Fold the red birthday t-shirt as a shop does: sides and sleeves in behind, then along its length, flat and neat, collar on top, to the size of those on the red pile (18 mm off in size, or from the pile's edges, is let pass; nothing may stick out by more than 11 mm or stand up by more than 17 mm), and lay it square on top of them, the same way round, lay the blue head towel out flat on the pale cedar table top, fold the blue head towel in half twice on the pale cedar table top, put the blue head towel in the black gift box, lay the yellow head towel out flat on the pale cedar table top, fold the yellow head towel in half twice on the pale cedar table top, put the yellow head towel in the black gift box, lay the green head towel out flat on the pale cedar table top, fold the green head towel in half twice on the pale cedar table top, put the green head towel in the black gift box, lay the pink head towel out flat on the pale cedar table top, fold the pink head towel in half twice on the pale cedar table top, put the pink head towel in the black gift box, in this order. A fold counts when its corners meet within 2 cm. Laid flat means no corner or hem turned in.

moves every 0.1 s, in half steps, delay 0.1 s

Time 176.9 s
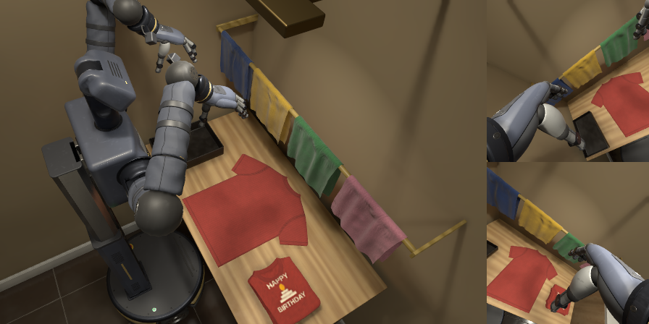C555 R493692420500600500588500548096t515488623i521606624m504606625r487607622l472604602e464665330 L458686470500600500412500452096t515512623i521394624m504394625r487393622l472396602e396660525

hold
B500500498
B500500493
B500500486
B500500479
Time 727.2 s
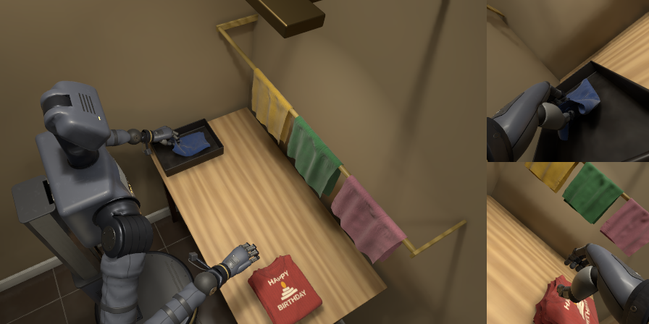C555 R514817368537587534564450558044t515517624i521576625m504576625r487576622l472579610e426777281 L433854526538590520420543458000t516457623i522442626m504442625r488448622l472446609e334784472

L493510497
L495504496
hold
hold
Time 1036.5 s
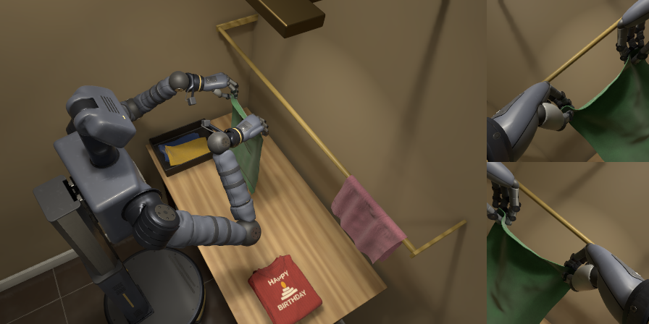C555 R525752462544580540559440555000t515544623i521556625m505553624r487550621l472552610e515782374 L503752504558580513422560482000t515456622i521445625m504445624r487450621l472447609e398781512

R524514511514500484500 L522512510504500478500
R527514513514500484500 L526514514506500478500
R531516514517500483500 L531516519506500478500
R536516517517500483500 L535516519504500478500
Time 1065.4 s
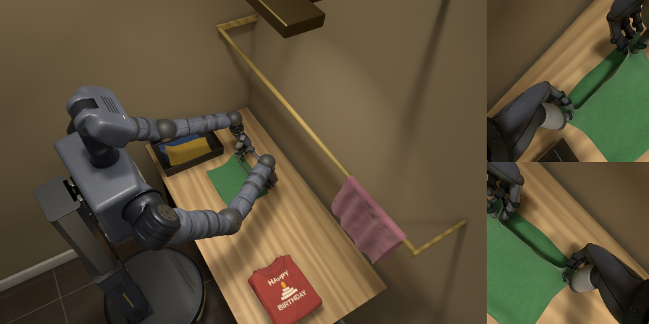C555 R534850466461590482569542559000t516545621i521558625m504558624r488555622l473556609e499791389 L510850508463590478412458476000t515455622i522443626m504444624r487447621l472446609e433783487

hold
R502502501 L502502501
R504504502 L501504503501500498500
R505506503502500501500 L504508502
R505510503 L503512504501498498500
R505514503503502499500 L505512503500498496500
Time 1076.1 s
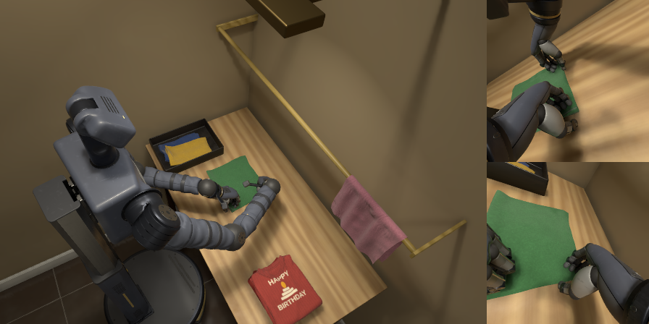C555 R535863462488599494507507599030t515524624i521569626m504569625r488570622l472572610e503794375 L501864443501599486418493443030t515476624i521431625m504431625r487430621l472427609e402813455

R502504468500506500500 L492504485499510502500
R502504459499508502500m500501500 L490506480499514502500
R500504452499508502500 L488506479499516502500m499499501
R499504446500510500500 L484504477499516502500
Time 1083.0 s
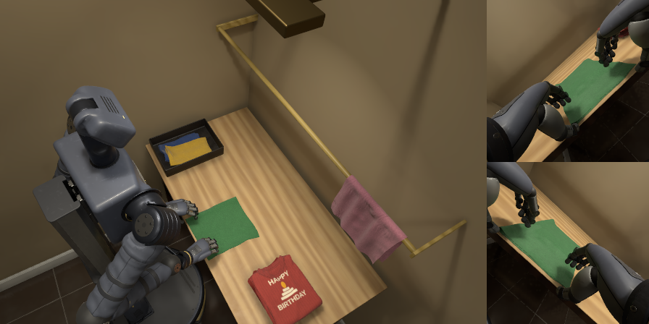C555 R476860390523595521571468563052t514513624i521580625m504580625r487581622l472583610e403784310 L456860426533594508409534478048t515485624i521422625m504422625r487421621l472419609e342805437

R502530501 L502530501
R500522500 L501522498
R500516500 L500516500
R500510500 L500510500
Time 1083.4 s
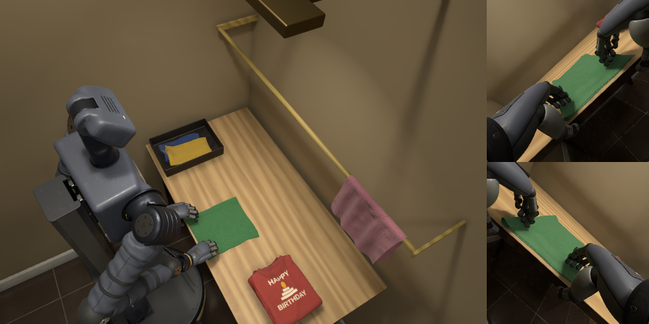C555 R476866390524595521571468563052t514513624i521581625m504580625r487581622l472583610e403787314 L456866426533594508409534478048t515485624i521422625m504421625r487421621l472419609e343805434

hold
hold
hold
hold
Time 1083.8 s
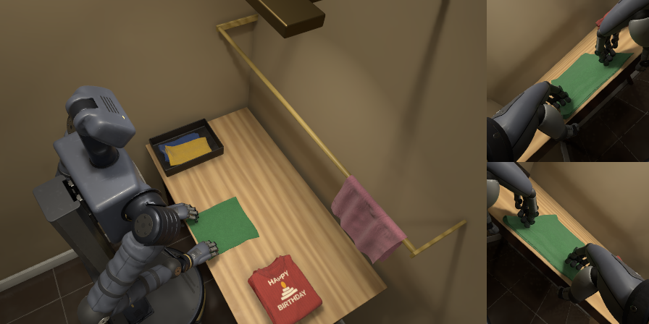C555 R476867390524595522571468563052t514513624i521581625m504581625r487581622l472583610e402787315 L456867426533594508409534478048t515485624i521422625m504421625r487421621l472419609e343805434

Rm501500501
hold
L500502500
hold
hold
Lm501501500
hold
hold
R500502500 L500502500
Rm500501501
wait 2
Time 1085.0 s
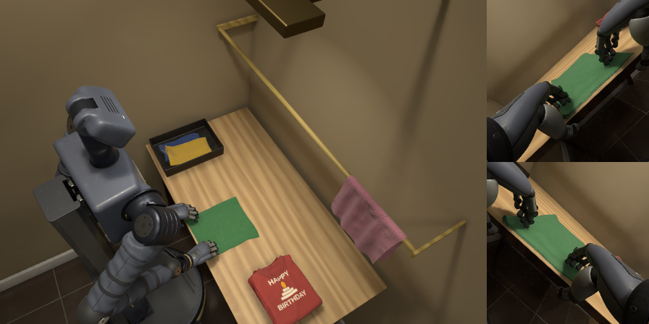C555 R476867390524595522571468563052t514513624i521581625m504581625r487581622l472583610e402787315 L456867426534594508409535478048t515485624i521422625m505421625r487421621l472419609e343805434

R497504501500500500500t501503500i500498500m500499500r500494500l501494500 L500502500501500498500t500497500i500501500m500501500r500506500l501506500
R496504500504500497500t501508499i500496500m500498499 L498502499t501493500i500504500m500502500
R496504498504500495500t501502500i500499500m500499500 L496502498500500496500t500499500i500501500m499500500l500504500e496498498
R495504497507498494500t500506500i500497500m500497500r500497500l500498500 L497502496502500492500t500495500i500503500m500502500r500503500l500502500e496498500
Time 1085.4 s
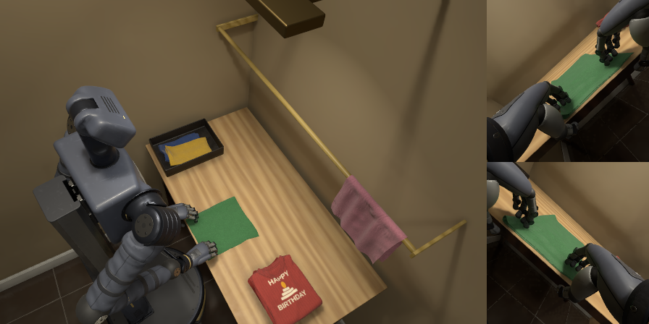C555 R476867390526594524570465562046t515518624i521578625m504580625r487576622l473577610e400786317 L456867426536593509410537478043t515480624i521424625m504422625r487426621l473425609e342805433

R492502498508500493500t500501500i500497500r500499500 L495502496502500492500t500499500i500503500m500503500r500501500e495498502
R492502498509500491500t500503500i500495500m500495500r500497500l500497500 L495502496502500492500t500497500i500505500m500505500r500503500l500502500e495498502
R492502498509500491500t500502500i500496500m500495500 L495502497502500490500t500498500i500505500m500505500l500502500
R492502498509500491500t500503500i500496500m500495500r500496500l500497500e488498516 L495502497502500490500t500497500i500505500m500505500r500504500l500503500
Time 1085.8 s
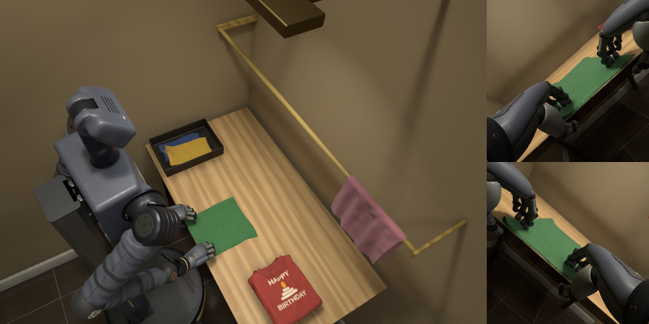C555 R474867390532590530567456560040t515521624i521574625m504577625r487573622l473575610e395785322 L455867425542590510412543478037t515478624i521427625m504425625r487429621l473426609e341804433

R493502497509500491500t500503500i500496500m500495500l500498500 L495502496502500490500t500497500i500504500m500505500
R495502497509500491500t500503500i500496500m500495500r500496500l500497500 L495502496503500488500t500497500i500505500m500505500r500503500l500504500e499500513
R495502497510500489500t500503500i500496500m500495500l500497500 L495502496503500488500t500497500m500505500
R493502497510500487500t500503500i500496500m500495499r500496500l500496500e496504514 L494502495502500486500t500499500i500502500m500501500r500504500l500505500
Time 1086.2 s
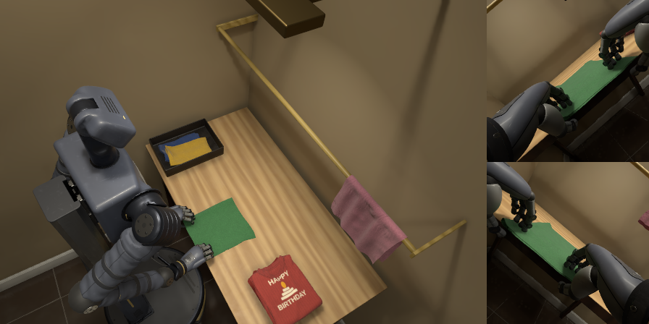C555 R473867390539585535563447557032t515524624i521569625m504572626r488569622l473571610e393785325 L454867424549586512416551479029t515475624i521432626m504430625r487432621l473430609e341804435

R491502496510500487500t500503500i500496500m500494499e500504504 L493504497503500484500t500493499i500505499m500502499r500505500l500504500
R493502497510500487500t500503500i500496500m500495500r500497500l500497500e506508501 L495504497503500484500t500496500i500504500m500505500r500503500l500502500
R495502497510500487500t500501500i500499500m500499500r500498500l500497500e509508500 L497502496504500486500
R496502498509500491500t500504499i500498500m500499500r500496500l500496500 L497502496502502490500t500502501i500501500m500501500l500501500
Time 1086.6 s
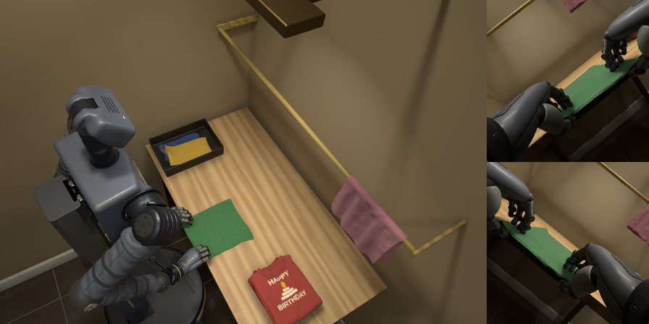C555 R472867390546579541558438553024t516527624i521566625m504567625r488565622l473568610e394786326 L453868424558580514422560480022t515470624i521434626m504433625r487436621l472434609e342806442

R498502499504500495500t499502500i500499500m500498500r500500499l500500499 Lt500494499i500505499m500502499r500504500l500504500
Rt500504500i500498500m500498500r500497500l500497500 L500500500501500498500t501487497i500508498m500503499l500505500
R500500500t500509498i500494499m500497499r500497500l500497500 L500500500t501484495i500510497m500504498
Rt500501500i500498500m500499500r500497500l500497500 Lt501490497m500504499r500503500l500502500
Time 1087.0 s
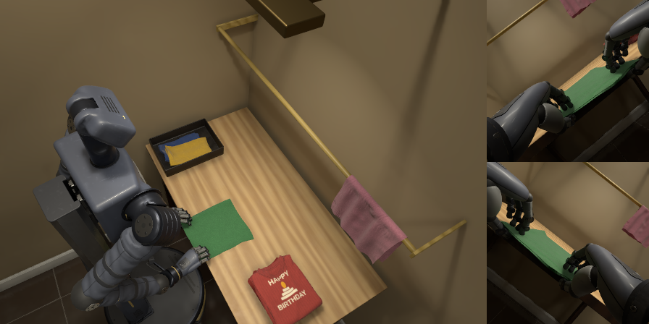C555 R471867389548576543556435551020t515530624i521565625m504566625r488563622l472565609e395787326 L453867423561578515424563482011t516463623i521438625m504436625r487439622l472438609e343806444

Rt500497501i500501500m500499500r500503500l500503500 Lt499500500i500504499m500501500l500502500
R500502500500500500500 Lt499503501i500502500
Rt500497501 Lt499504501
Lt499504501i500501500r500501500
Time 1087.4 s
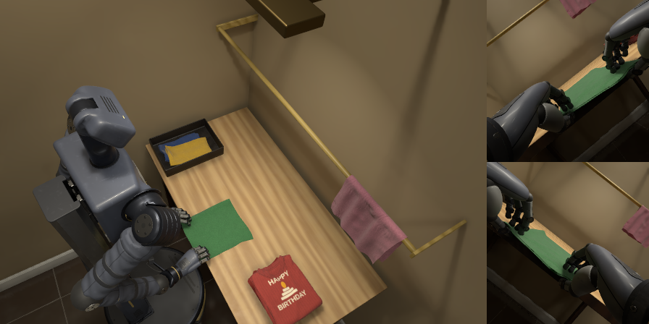C555 R471867389549576544556435551020t515530624i521565625m504565625r487565622l472566609e395787326 L453867423561578515424563482008t516462622i521440625m504437624r487441622l472440609e343806444

R500500500 Lt500504501
Lt500503501
Lt500503501i500500501m500499501
Rm500498500
hold
Lr500501500l500501500
hold
Rt500502499r500496500l500496500 Lt500498500i500503499m500501500
R500498500t500507498i500498499m500497499r500494500l500494500e504500491 L500500500t500494499i500504499m500502500
R498496499t500505500i500496500m500495500r500496500l500496500e505498485 L500498500t501492498i499506498m500503499
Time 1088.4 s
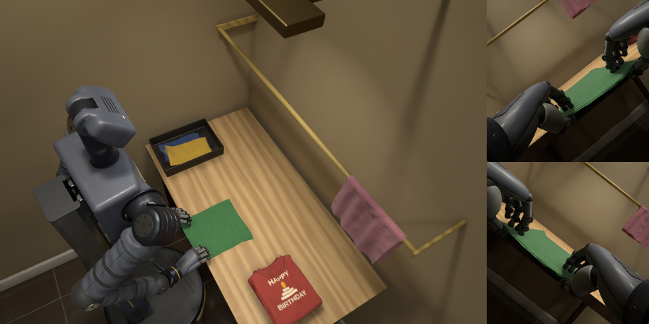C555 R471867389549576544556435551020t515530624i521565625m504565626r487563622l472565610e395787325 L453867423561578515424563482013t515466624i521439626m504437625r487443622l472441609e343806444

R498494499r500498500e504496486 L498496499t501487496i499509497m500504498r500501500l500501500
R497494501t500501501i500497501m500495500r500497500l500497500e502496490 L496494498t501488496i499509497m500504498r500502500
R496494500t500503500i500496500m500495499e502496490 L496494498t500496499i500504499m500502500
R496494498t500504500i500495500m500494500r500494500l500494500e503496488 L498494499t500502501i500501500m500500501l500501500
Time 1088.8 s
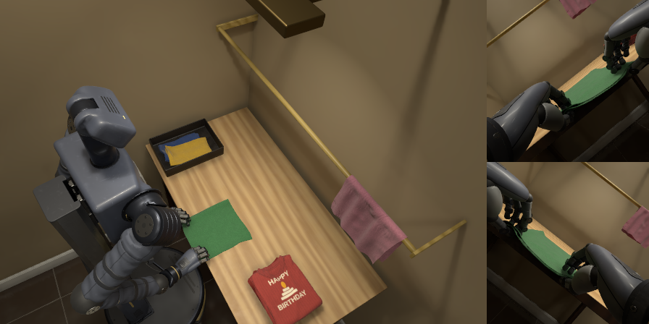C555 R471866389548576544556435551010t515534624i521561626m504559626r487559622l472561610e395786323 L452866423561578515424563482001t516458622i520443624m504440624r487444622l472442609e342806444

R496494498t500504500i500494500m500495500r500494500l500494500e503496488 L499494497t500501501i500502500
R497494501t500504500i500495500m500495500r500494500l500494500e502496490 L497494496m500501500r500501500l500502500
Rt500504500i500494500m500494500r500494500l501494500 Lt500499500i500503500
Rt500505500i500494500m500494500r500494500l501494500 Lt500498499i500503499r500502500l500502500
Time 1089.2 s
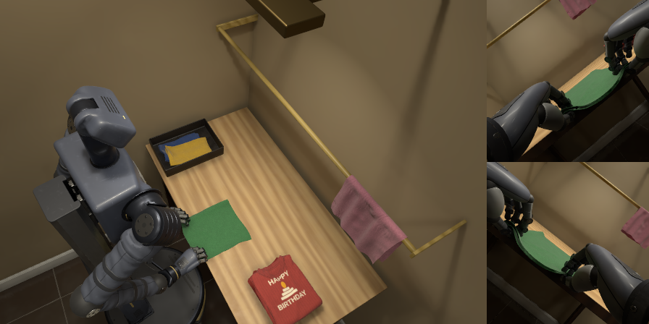C555 R470865389548576544556435551001t515538625i521555626m504554626r487553622l472554610e396785321 L452865422561578515424562482002t516460623i521444625m504440625r487445622l472443609e341805443

Rt500506499i500493498m500494499 Lm500501500
Rt500508499i500493498 Lt500497499i500503499
R499502497t500511497i499493498 Lm500501500
Rt501518494i499490497m501494497
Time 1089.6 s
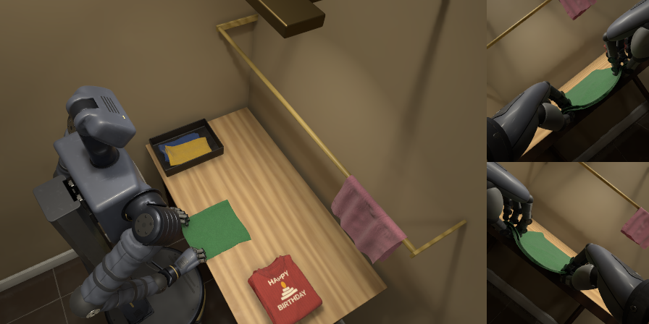C555 R470864389549576544556435551000t515537626i521552626m504551627r487547622l473549610e396785321 L452865422561578515424563482001t516460623i521444625m504442625r487447622l472445609e341805444

Rt502524491i498487495m501492496
hold
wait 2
R500500500499500502500i500487495 L502498501
R502498501498500504500e502496490 L502494501499500502500
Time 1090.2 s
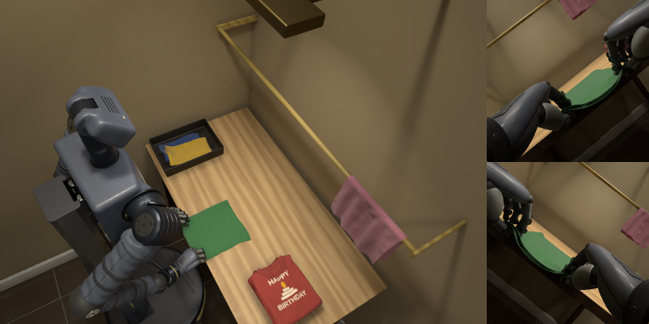C555 R470864389549576544556435551000t515537626i520552626m504551627r487547622l473548610e396785321 L452865422561578515424563482001t516460623i521445625m504442625r487447622l472445609e341805444

R502494501496500505500e504494486 L504490502
R502488501496500505500e500490485 L505486503498500504500
R504484502495500506500 L507482503497500505500
R507482503494500508500 L507482503497500507500
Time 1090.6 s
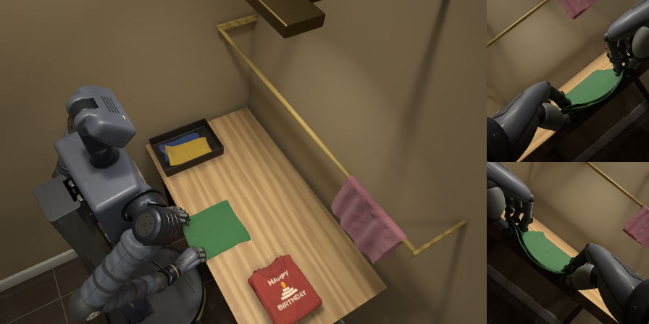C555 R470863389546579541559438552000t515537626i521551626m504551627r487547622l473548610e396783318 L453863423559580514423561481001t516460623i521445625m504442625r487447622l472445609e339804441

R510480507492500507500 L509482504498500508500
R510480507492498507500 L511480505498502510500e490488456
R509482504494498508500 L511482505498502510500
R509484504495498506500 L509484504498502508500t500496499i500503499m500501500
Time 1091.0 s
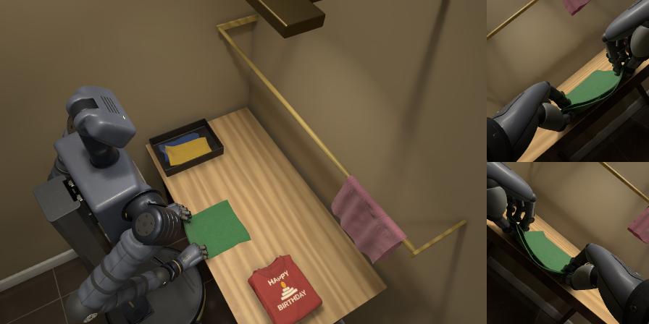C555 R472859390541583537562445556000t515537626i521551626m504551627r487547622l473548610e396781316 L455859424554584512419555481001t516460623i521445625m504442625r487447622l472445609e337802433

R507488503496500505500 L507488503t500497499
R506492505 L505492504498500504500e501498494
R503496504499500502500 L503496504499500502500r500501500l500501500
hold
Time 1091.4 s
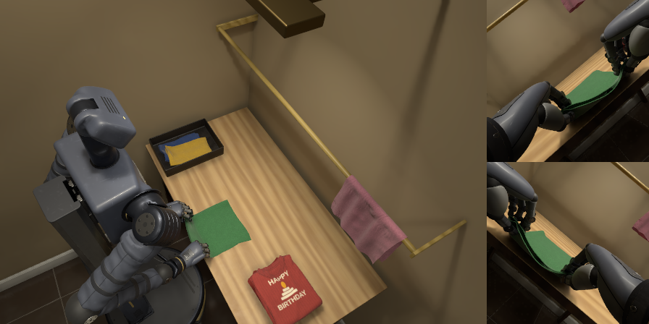C555 R473857391538586535563448558000t515537626i521551626m504551627r487547622l473548610e396781315 L456857424551585511417552481001t516460623i521445625m504442625r487447622l472445609e337801430

hold
hold
hold
R504496502497500501500 L505496504501500503500e503502499
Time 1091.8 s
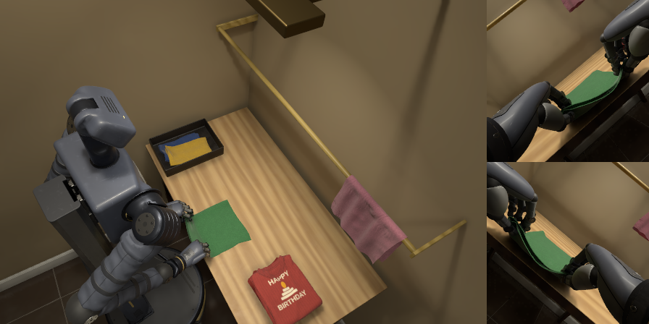C555 R473857391538586535563449558000t515537626i521551626m504551627r487547622l473548610e396781315 L456857424551586511417552481001t516460623i521445625m504442625r487448622l472446609e337801430

R509490504496498503500 L508490506499500506500e504504500
R515484507496498505500 L514484509498500508500
R520478509492498507500 L520478509498502510500
R525474514491498509500 L525474512499502513500
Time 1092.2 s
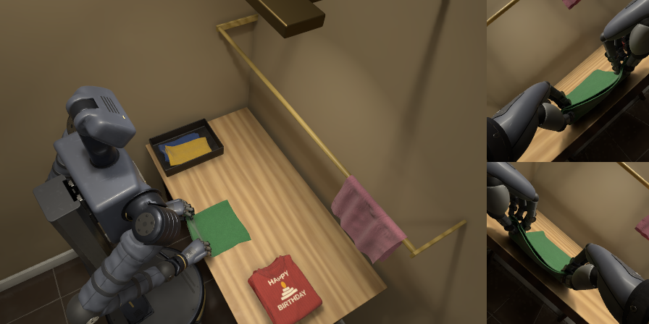C555 R475855392535588533564452560000t515537626i521551626m504551627r487547622l473548610e398781313 L458854426547588510414548481001t516460623i521445625m504442625r487448622l472446609e339803432

R530472516490496511500 L528474515498504514500
R532474517489496510500 L530476516497504516500
R532476517489496510500 L533476515497504516500t500496499
R534478518489498510500 L534478516497504516500t500497499
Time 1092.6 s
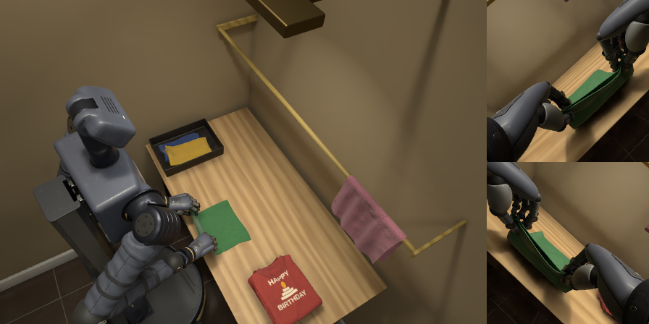C555 R481850395528592528565461565000t515537626i521551626m504551627r487547622l473548610e402784311 L463850428539592508410539482001t516460623i521445625m504442625r487448622l472446609e345807441

R535478519489498510500 L534478516497504516500
R536478521490496511500e561540497 L537480520498502514500
R536480521490496511500e576540493 L537482520498502514500
R538486518489498510500e575540500 L538486518497504516500
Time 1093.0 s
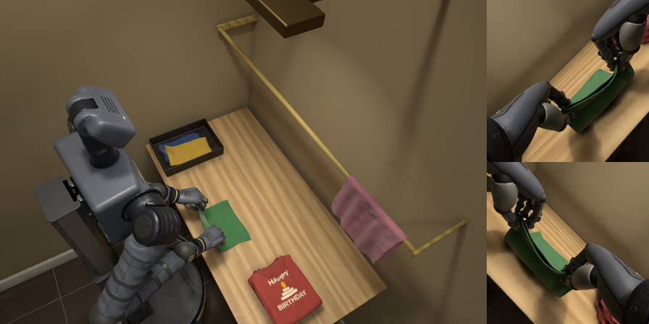C555 R488845399519596520567472569000t515537626i521551626m504551627r487547622l473548610e417794310 L471845433527596505405527483001t516460623i521445625m504442625r487448622l472446609e359813449

R538490518489498510500e569540512 L538488518497504516500
R537496520489498510500 L538496518498502514500e564510534
R535504521489498510500 L535502519497502512500e562506533
R535512521489498510500 L535512519498502514500e556504522
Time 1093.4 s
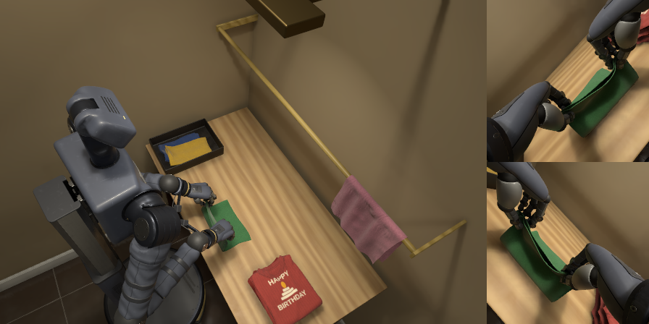C555 R496843403512599512567483572000t515537626i521551626m504551627r487547622l473548610e430802314 L479844436516599503402516485001t516460623i521445625m504442625r487448622l472446609e373815456

R535516519491498509500 L535516519498502514500
R533518515492498507500 L533518515499500513500
R525520512492498507500 L525518512498500510500
R517516510495500506500 L517516510499500506500
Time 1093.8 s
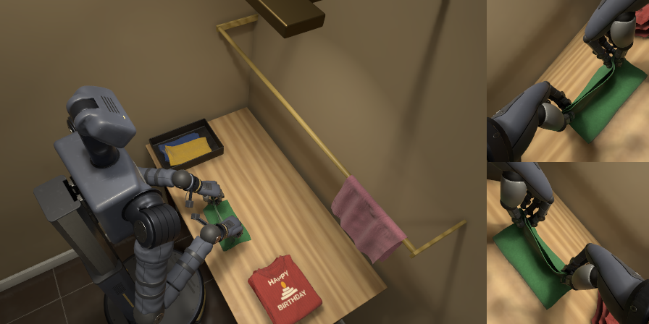C555 R502847406506600506567492574000t515537626i521551626m504551627r487547622l473548610e439807319 L485847439507600501401507486001t516460623i521445625m504442625r487448622l472446609e381815457

R512512508496500503500 L512512508500500504500
R505506504497500501500
L502502501
hold
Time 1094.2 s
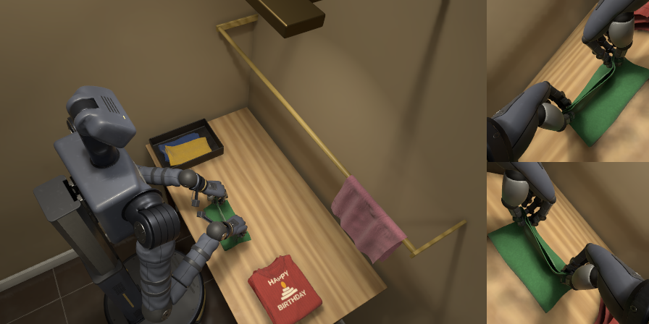C555 R505849408502600502567497574000t515537626i521551626m504551627r487547622l473548610e443809322 L487849441503600501401503486001t516460623i521445625m504442625r487448622l472446609e385815458

hold
hold
R504502502499500502500 L502502501499502502500
R505504503496500503500 L504504502498502504500
R509506504496500505500 L509508504499500506500
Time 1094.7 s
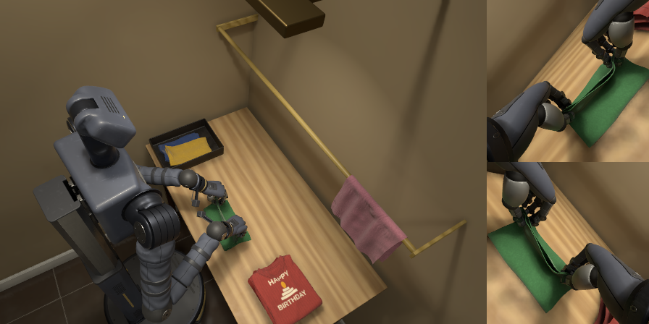C555 R505850408502600502567497574000t515537626i521551626m504551627r487547622l473548610e444809322 L487850441503600501401503486001t516460623i521445625m504442625r487448622l472446609e386815458

R512510508493500506500 L511510505498500508500
R515514507491500509500 L513512506499500513500
R515516509491500509500 L515516507498500514500
R518518508489500508500 L515518509498500514500
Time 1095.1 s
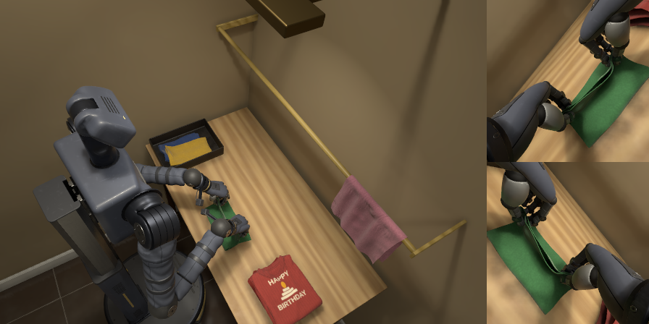C555 R508852409497600497567505574000t515537626i521551626m504551627r487547622l473548610e450811327 L490852442495600499401495487001t516460623i521445625m504442625r487448622l472446609e392815459

R515518509489500510500 L515518507499500513500
R514518509490500511500 L515516507499500513500
R514518509491500509500 L513518506499500513500
R513518506 L511518505
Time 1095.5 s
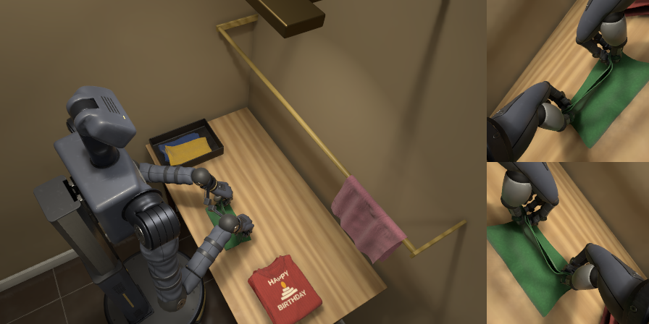C555 R510856410490599490566514573000t515537626i521551626m504551627r487547622l473548610e454812332 L492856443486599498402486487001t516460623i521445625m504442625r487448622l472446609e397814459

R511518505 L508518506
R509516504 L506516505
R507514503 L505514503
R505512503 L504512502
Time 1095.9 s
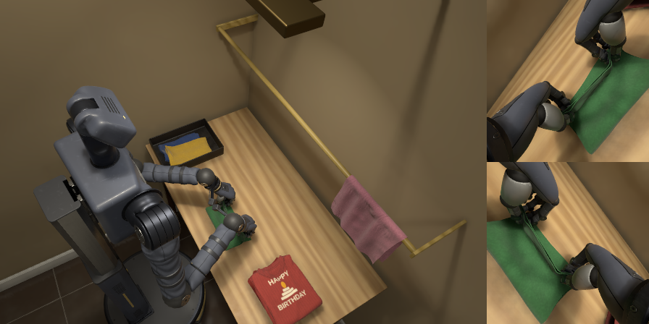C555 R513860412488599488566517573000t515537626i521551626m504551627r487547622l473548610e457813335 L494860445483598498402483487001t516460623i521445625m504442625r487448622l472446609e400813459

R505508503 L504508502
hold
hold
hold
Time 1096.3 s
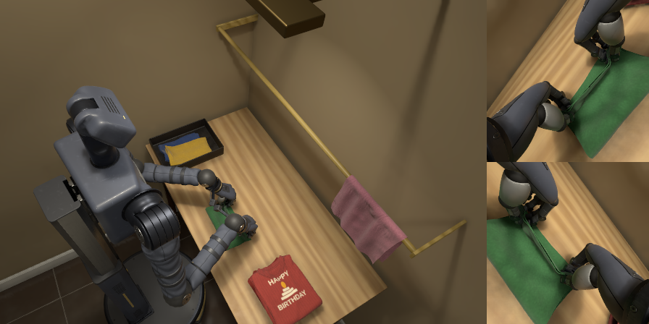C555 R514861412488599488566517573000t515537626i521551626m504551627r487547622l473548610e458813335 L495861445483599498402483487001t516460623i521445625m504442625r487448622l472446609e401813459

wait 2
Rt502522492i499489496m500493496r500501500l499501500 Lt500498500
Rt501513495i500496498m500499497r500505500l500503499 L502500501i500502500
R502500501t500503497i500504499m500505498r500511501l498512501 Lt500499500i500501500r500499500l500499500
Rt500497499i500511501m500509499r500509500l501509500 L502500501t500502500i500499500m500499500r500496500l500496500
R503500504t500498499i500507499m500507500r500507499l500508500 L504500502t500507501i500494500m500496500r500491500l499491500
